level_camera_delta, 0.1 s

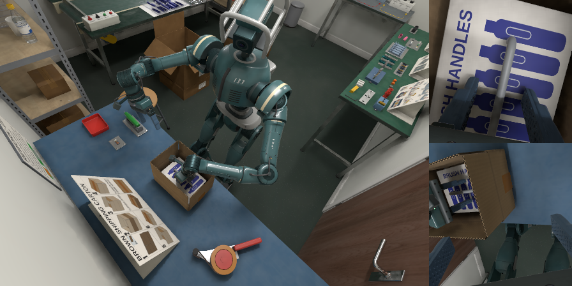R -202 731 584, 32 91 -27, -69 42 59, 110. L -48 941 432, -21 96 17, 65 1 76, 50. Base. Camera 1019, 9 82 56, 99 -11 0

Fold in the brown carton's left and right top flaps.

R500500500 L501460500500500500500 B500500500
